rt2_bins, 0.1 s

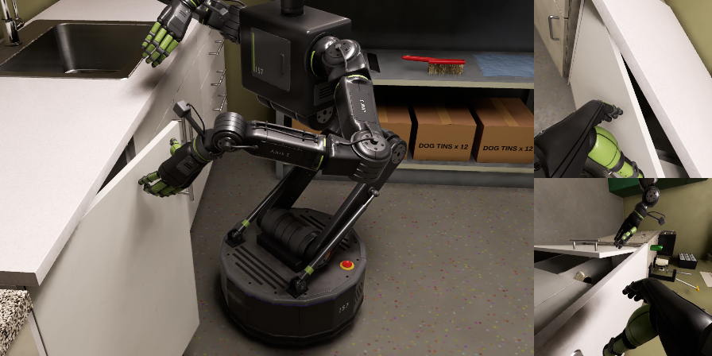R 368 -140 1013, 53 -49 -69, 58 81 -13, 92, tips 15 -7 125, 21 100 125, 4 100 126, -13 101 122, -28 100 105. L 533 123 862, -10 -93 -36, -81 -14 56, 96, tips 15 11 123, 21 -105 125, 4 -105 125, -12 -106 122, -28 -103 103. Camera 1033 1104 1499, -54 -65 -54, -77 64 -1

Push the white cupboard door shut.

0 128 128 128 128 128 128 8 128 128 128 128 128 128 128 128 128 128 128 128 128 128 128 132 121 128 124 126 127 0 128 128 128 128 128 128 128 128 128 128 128 128 128 128 128
